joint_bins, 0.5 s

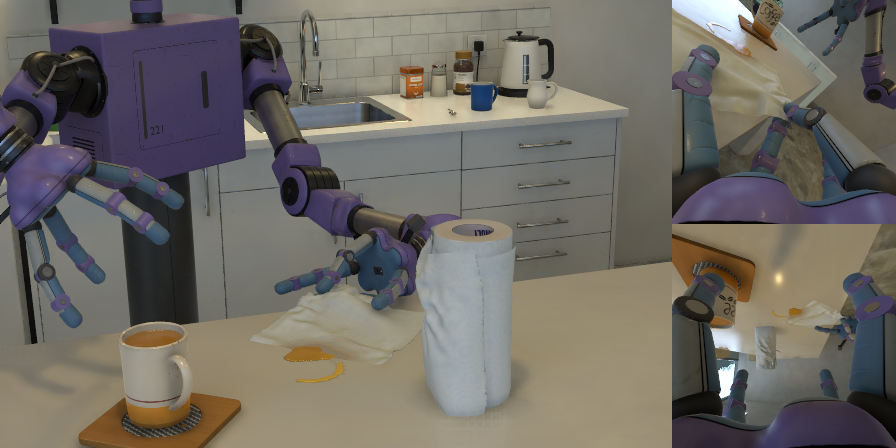R joints 46 53 74 122 -123 -48, 671 -541 1200, 47 48 -74, -13 87 48, 195, tips 0 -110 179, 110 0 179, 0 109 179, -110 0 179. L joints 43 -15 50 104 -101 117, 687 -176 1042, -5 -99 -10, -16 -9 98, 0, tips 0 13 183, 115 0 177, 3 -2 180, -116 0 177. Camera 1782 -1286 1633, -67 69 -29, 72 69 -2

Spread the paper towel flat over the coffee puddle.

128 128 128 128 128 128 255 128 128 128 128 128 128 128 128 128 128 128 128 143 126 122 135 128 145 0 128 128 128 128 128 128 128 128 128 128 128 128
